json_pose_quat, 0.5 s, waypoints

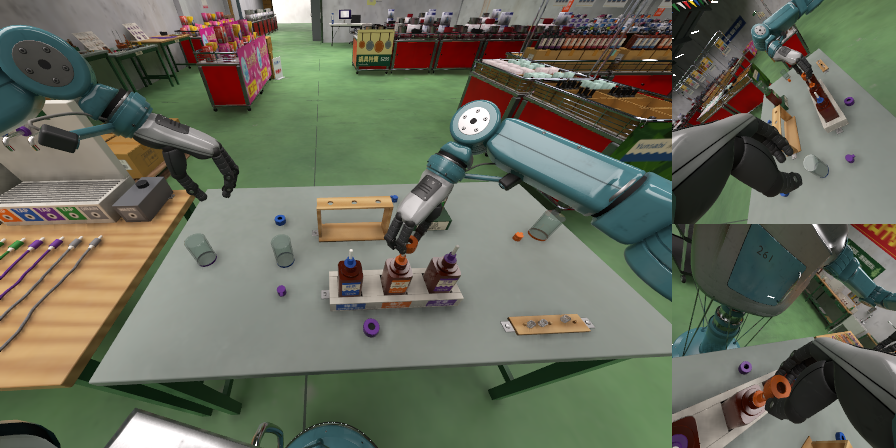R 476 -63 1001, 0 0 -100, -70 71 0, 28, tips 15 25 124, 23 68 125, 6 68 125. L 441 309 1093, -1 0 -100, -57 82 0, 26, tips 15 -26 125, 23 -67 125, 6 -67 125. Base. Head 12 45. Camera 158 17 1341, 70 15 -70, 21 -98 0
{"right": {"position": [0.476, -0.063, 1.001], "rotation": [0.001, 0.379, -0.926, 0.002], "gripper": 0.028, "thumb": [0.015, 0.025, 0.124], "index": [0.023, 0.068, 0.125], "middle": [0.006, 0.068, 0.125]}, "left": {"position": [0.441, 0.309, 1.093], "rotation": [0.003, 0.299, -0.954, -0.001], "gripper": 0.026, "thumb": [0.015, -0.026, 0.125], "index": [0.023, -0.067, 0.125], "middle": [0.006, -0.067, 0.125]}, "base": [0.000, 0.000, 0.000], "head": [0.210, 0.778]}

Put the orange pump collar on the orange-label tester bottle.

{"right": {"position": [0.475, -0.063, 0.964], "rotation": [0.000, 0.378, -0.926, -0.001], "gripper": 0.014, "thumb": [0.016, 0.039, 0.120], "index": [0.022, 0.060, 0.123], "middle": [0.006, 0.061, 0.123]}, "left": {"position": [0.441, 0.309, 1.092], "index": [0.024, -0.067, 0.125]}}
